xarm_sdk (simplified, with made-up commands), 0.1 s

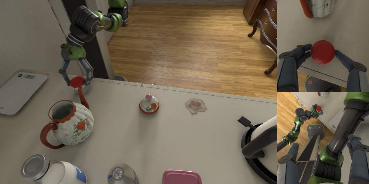R 256 -219 1400, 5 0 -100, 5 -100 0, 126, tips 0 -75 146, 12 74 147, -12 74 147. L 437 -177 909, 49 -29 -82, -51 -86 0, 57, tips 0 38 145, 12 -36 147, -12 -36 147. Camera 946 -169 1327, -58 30 -76, 52 85 -7
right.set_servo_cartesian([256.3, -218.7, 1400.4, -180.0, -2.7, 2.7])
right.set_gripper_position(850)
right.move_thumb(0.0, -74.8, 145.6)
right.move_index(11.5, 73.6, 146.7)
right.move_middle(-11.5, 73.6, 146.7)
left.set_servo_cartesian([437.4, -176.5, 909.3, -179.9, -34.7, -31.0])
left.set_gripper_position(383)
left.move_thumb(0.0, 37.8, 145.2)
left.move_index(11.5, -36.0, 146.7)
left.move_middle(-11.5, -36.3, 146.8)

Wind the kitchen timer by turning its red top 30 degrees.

right.set_servo_cartesian([256.6, -218.8, 1400.3, -180.0, -2.8, 2.7])
left.set_servo_cartesian([436.8, -176.0, 897.7, -179.9, -34.6, -31.0])
left.set_gripper_position(259)
left.move_thumb(0.0, -5.2, 127.2)
left.move_index(11.5, -1.0, 134.7)
left.move_middle(-11.5, -2.3, 135.8)
